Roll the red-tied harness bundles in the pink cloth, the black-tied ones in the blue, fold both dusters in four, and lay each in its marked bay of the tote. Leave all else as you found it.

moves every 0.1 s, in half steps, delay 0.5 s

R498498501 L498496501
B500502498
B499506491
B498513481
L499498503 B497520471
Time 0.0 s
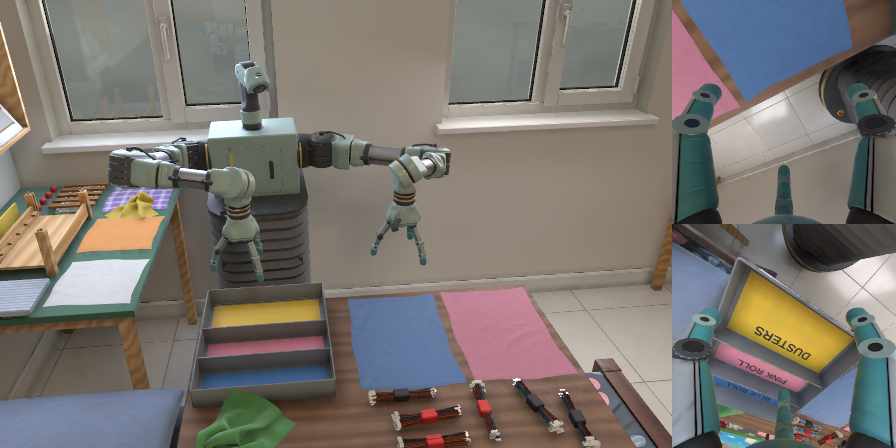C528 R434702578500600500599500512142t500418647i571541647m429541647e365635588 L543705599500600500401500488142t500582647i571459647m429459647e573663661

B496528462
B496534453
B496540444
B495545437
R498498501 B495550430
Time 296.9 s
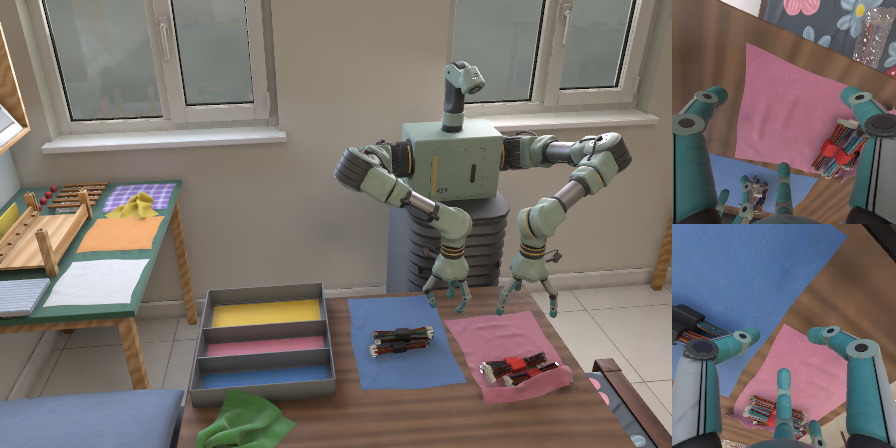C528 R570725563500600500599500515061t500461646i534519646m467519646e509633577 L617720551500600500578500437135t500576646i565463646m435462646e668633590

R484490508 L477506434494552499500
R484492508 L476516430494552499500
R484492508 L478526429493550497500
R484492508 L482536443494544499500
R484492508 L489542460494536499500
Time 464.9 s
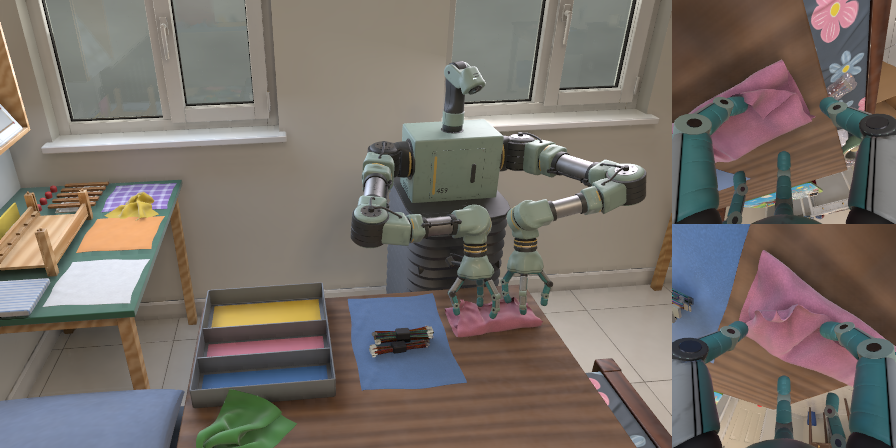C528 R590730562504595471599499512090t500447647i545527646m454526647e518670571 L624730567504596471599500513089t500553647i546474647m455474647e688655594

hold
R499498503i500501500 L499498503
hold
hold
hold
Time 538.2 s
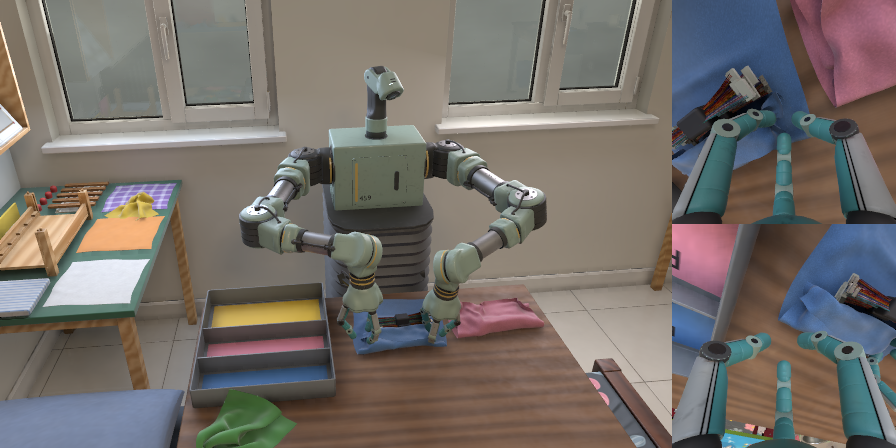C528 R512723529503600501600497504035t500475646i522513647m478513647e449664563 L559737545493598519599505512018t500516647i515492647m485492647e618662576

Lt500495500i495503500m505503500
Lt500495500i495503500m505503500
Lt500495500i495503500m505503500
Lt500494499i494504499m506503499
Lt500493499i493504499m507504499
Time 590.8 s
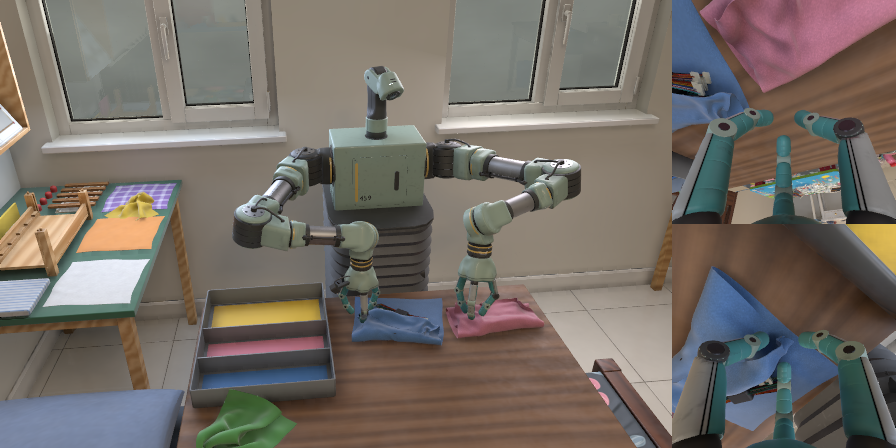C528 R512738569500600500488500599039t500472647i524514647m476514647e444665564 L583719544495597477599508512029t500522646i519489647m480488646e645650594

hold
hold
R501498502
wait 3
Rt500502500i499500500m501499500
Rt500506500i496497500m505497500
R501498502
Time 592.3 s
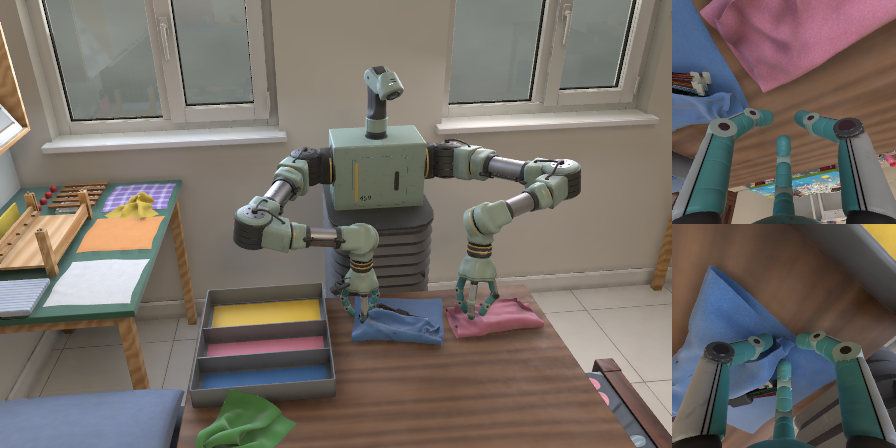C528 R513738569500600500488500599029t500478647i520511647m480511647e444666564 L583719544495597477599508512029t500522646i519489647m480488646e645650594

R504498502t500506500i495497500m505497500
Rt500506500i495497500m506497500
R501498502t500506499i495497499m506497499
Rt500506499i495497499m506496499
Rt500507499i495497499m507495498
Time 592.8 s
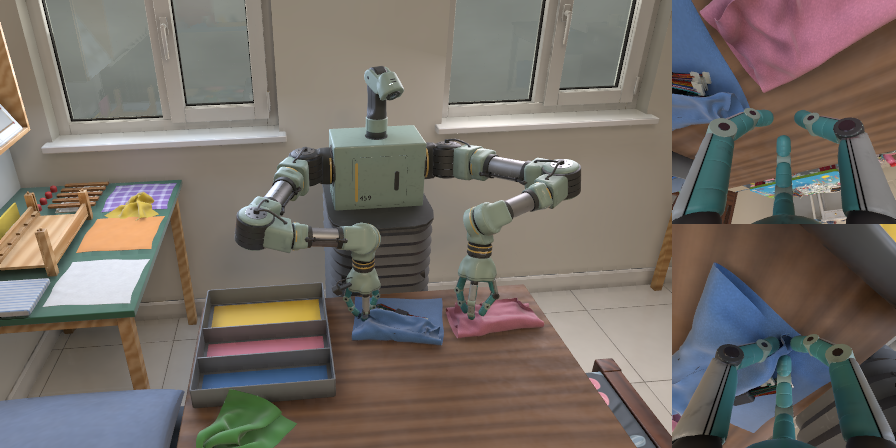C528 R514738569500600500488500599013t500487647i513508647m487507647e446666564 L583719544495597477599508512029t500522646i519489647m480488646e645650594

R499498503
Rt500502499i494496499m503497498
Ri493496499
Rt500505498i496497498m505496497
Rt500515492i485491489m517489489
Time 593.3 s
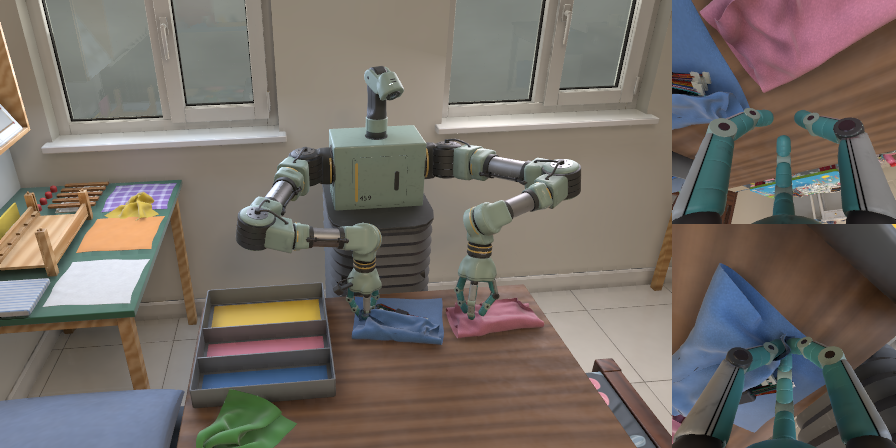C528 R515738569500600500488500599003t500493648i509506648m492506649e446666564 L583719544495597477599508512029t500522646i519489647m480488646e645650594

Rt500524485i475486479m527483479
R498496501t500529481i469481472m533479471e502490499
R498492501t500528481e502486499
R499484498e502482499
R498478497e500484500
R497470492e496482500
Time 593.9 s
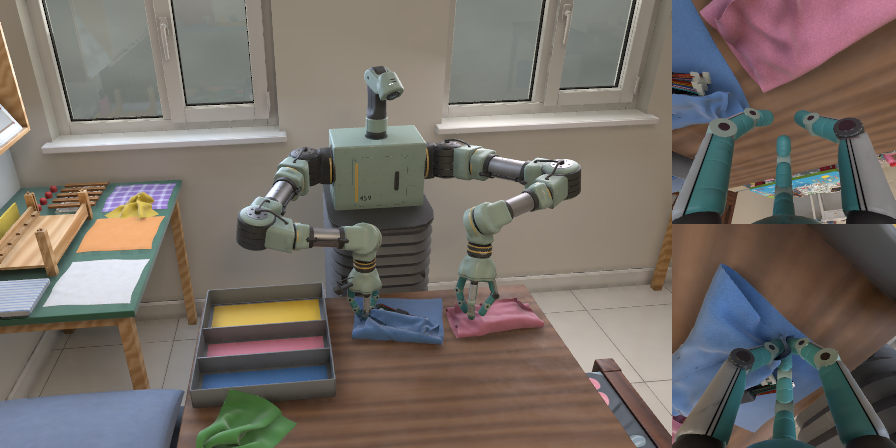C528 R515738569500600500488500599001t500494648i507505648m493506648e446666564 L583719544495597477599508512029t500522646i519489647m480488646e645650594

R496464486e494480502
R495458482
R495452474
R495448470
R495448466
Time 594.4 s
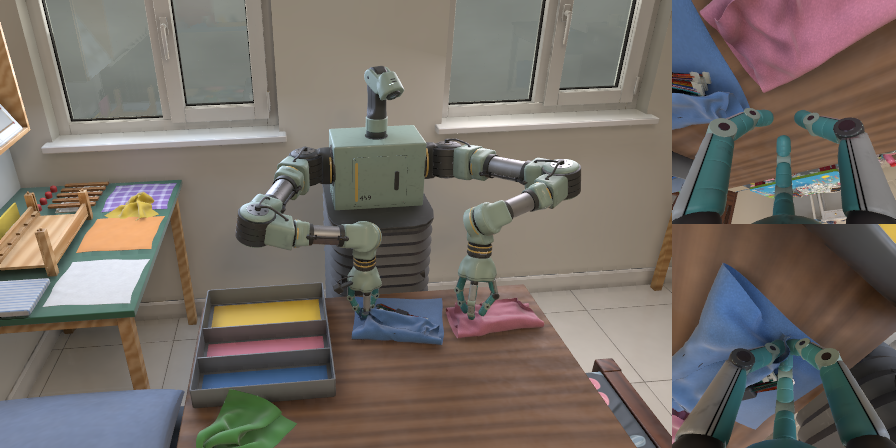C528 R515736568500600500488500599000t500494648i507505648m493506648e446663563 L583719544495597477599508512029t500522646i519489647m480488646e645651594

R495450463
R496454460500504500500
R494460457500508500500
R494462454500510500500
R495466451500512500500
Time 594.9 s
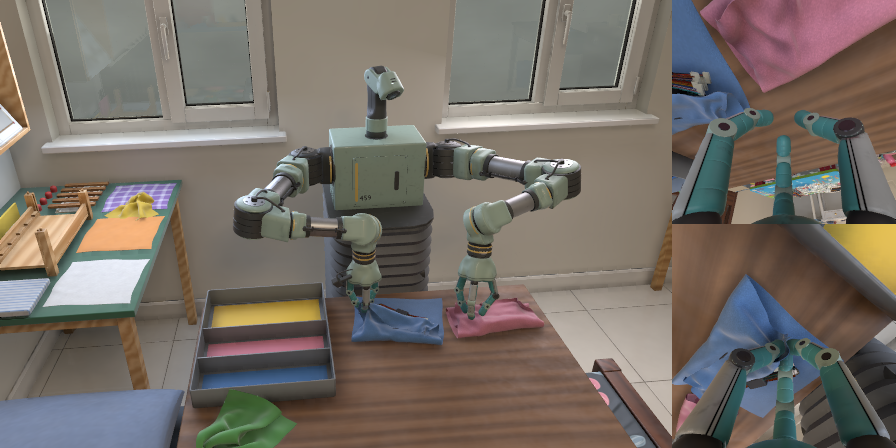C528 R514726563500600500488500599000t500494648i507505648m493506648e445657564 L583719544495597477599508512029t500522646i519489647m480488646e645650594

R495470448498512501500
R495478448498512501500
R494486447498514501500
R495492444500516500500
R495496444499518498500
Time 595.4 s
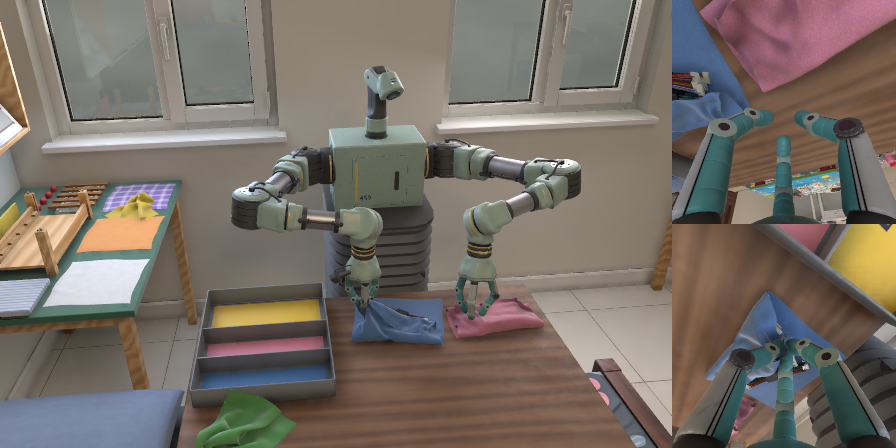C528 R513719554500600501493499600000t500494648i507505648m493506648e444652565 L583719544495597477599508512029t500522646i519489647m480488646e645650594

R495500444499518498500
R495502444499518498500
R495504444498518501500
R497506443497518499500
R498510444496518500500
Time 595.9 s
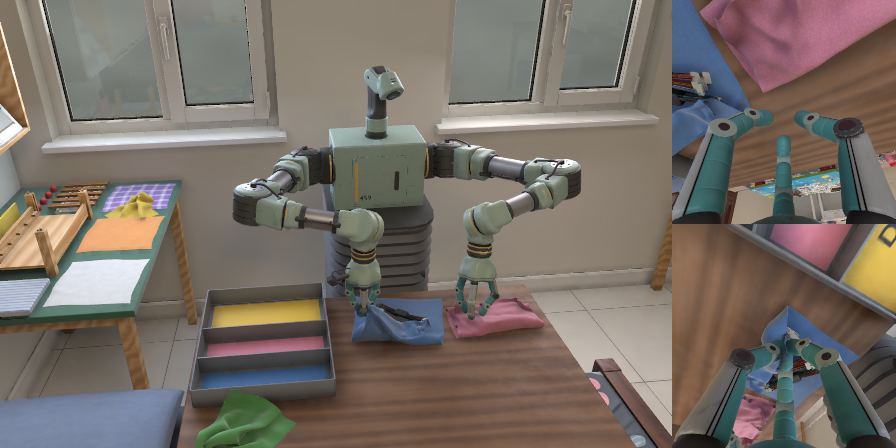C528 R512717544500600500502500600000t500494648i507505648m493506648e446650564 L583719544495597477599508512029t500522646i519489647m480488646e645650594

R499516446494518499500
R498522449494518499500
R499528451493518500500
R500530452492516498500m532479472
R501530457492516498500
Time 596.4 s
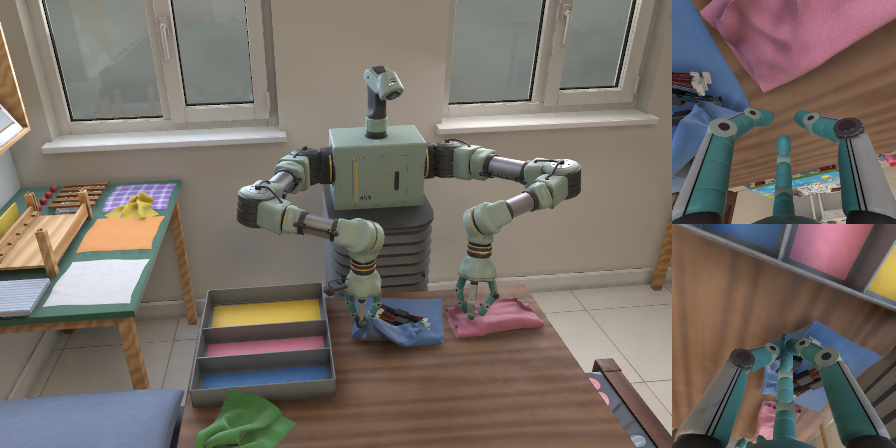C528 R512718532500600500514500599000t500494648i507505648m493506648e449651563 L583719544495597477599508512029t500522646i519489647m480488646e645650594

R500530462492516498500
R500528467493514497500
R499530469493514497500
R499532472493512497500
R500528478493512500500
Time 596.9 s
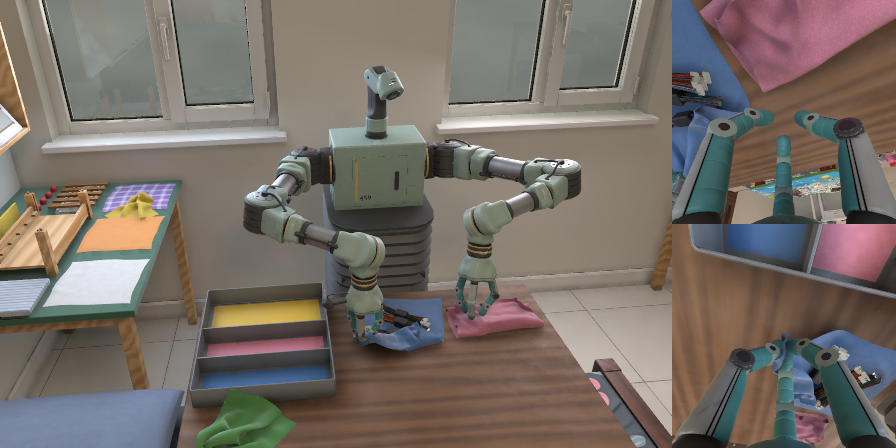C528 R512724521501600495526504596000t500494648i507505648m493506648e452656562 L583719544495597477599508512029t500522646i519489647m480488646e645650594

R499524484494510499500
R501516490
R500508496497504499500
hold
hold
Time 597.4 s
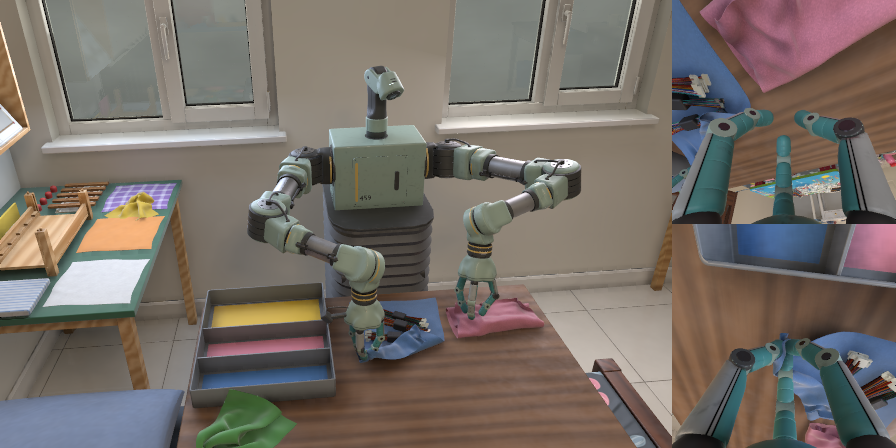C528 R512731516501600491535508593000t500494648i507505648m493506648e454660561 L583719544495597477599508512029t500522646i519489647m480488646e645650594

hold
hold
hold
L482498502504498500500t500504500i503498500m497499500
L462498500509496499500
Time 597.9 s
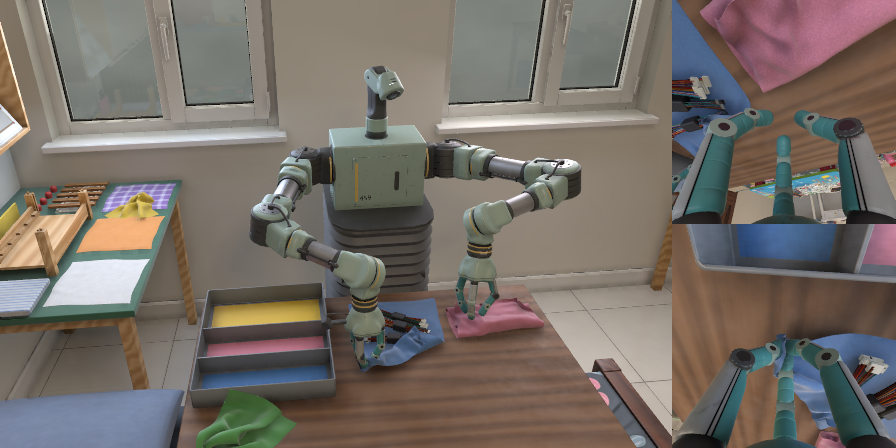C528 R513732514501599490537509593000t500494648i507506648m494507648e455662561 L583719544495597477599508512029t500522646i519489647m480488646e645650594

L435500499518496498500
L415502500524494497500
L405504499528494496500
L403508500528492496500
L409510499529492498500
L416512499529492498500
L425514498529492498500
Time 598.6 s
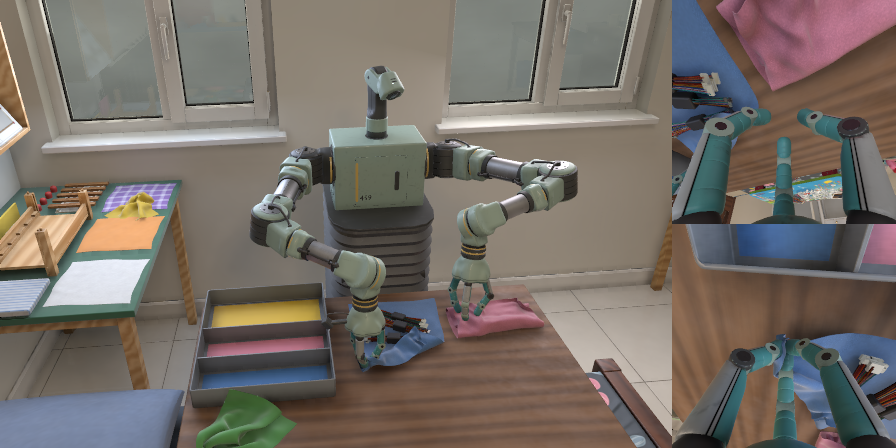C528 R513732514501599490537509593000t500494648i507506648m494507648e455662561 L574720544496599485599506515036t500526646i522487647m478487646e638650588

L432516498525492498500
L438522499521494499500
L444528498516494499500
L451532498513494501500
L461534499510494501500
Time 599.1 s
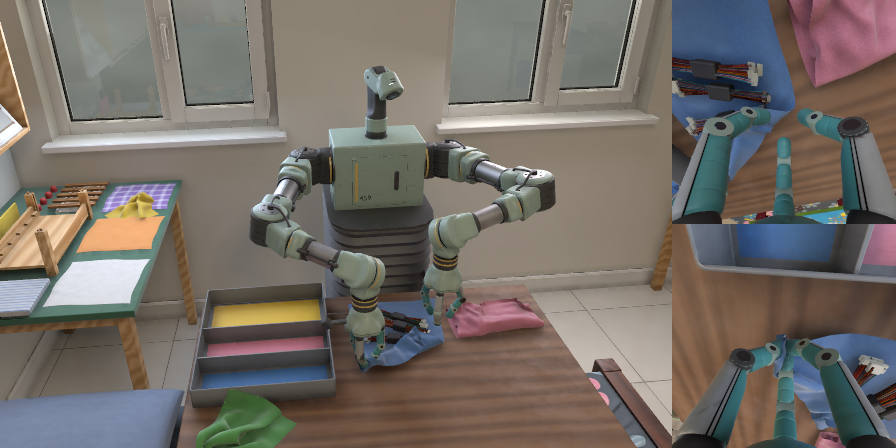C528 R512732514501599490537509593000t500494648i507506648m494507648e455662561 L557722544498600505598500521036t500526646i522487647m477487646e619651577

L472530501508496502500
L485526502
L493522504
L498520504
L498518504
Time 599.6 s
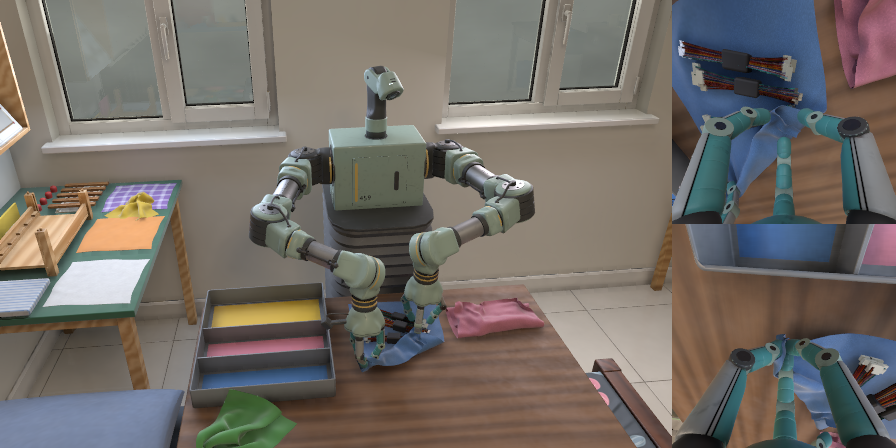C528 R512732514501599490537509593000t500494648i507506648m494507648e455662561 L547728543498599516597498525036t500526646i522487647m477487646e607656572

L498514504
L499510503
L499506503
hold
hold
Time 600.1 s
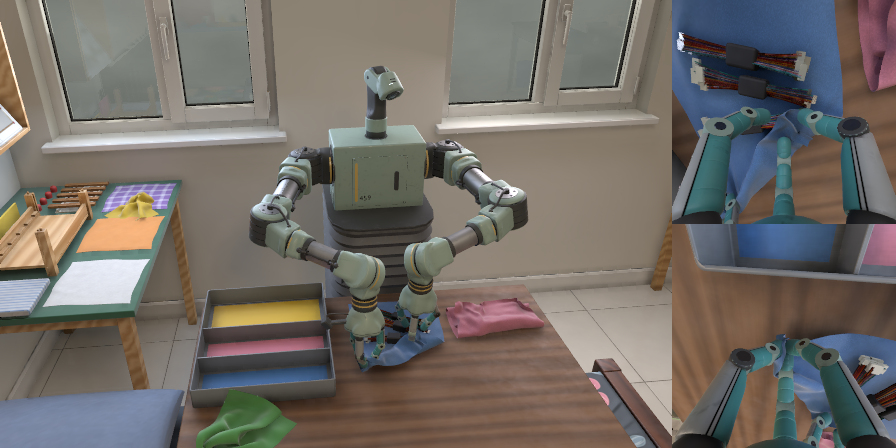C528 R512732514501599490537509593000t500494648i507506648m494507648e455662561 L545733543498598518597498525036t500526646i522487647m477487646e604660571

Lt500497500i497502500m503502500
Lt500496500i496503500m504502500
Lm504502500
Lt500496501i496503500m504502500
Li496502500m504503500
Lt500496500i496502500m505503500
